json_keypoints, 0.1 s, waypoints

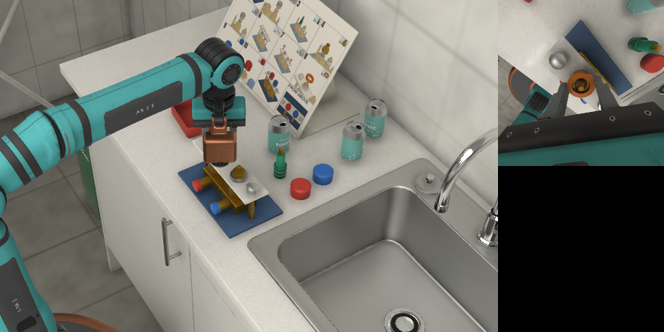R 487 238 122, 1 0 -100, 99 -13 1, 45. Camera 318 -1035 1335, 13 70 -71, 99 -17 2
{"arm": {"points": [486.7, 237.6, 241.7, 455.2, 241.8, 121.5, 519.5, 233.7, 121.9]}}

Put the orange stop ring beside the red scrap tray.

{"arm": {"points": [487.2, 237.9, 260.5, 461.0, 240.4, 140.5, 513.6, 234.5, 140.6]}}
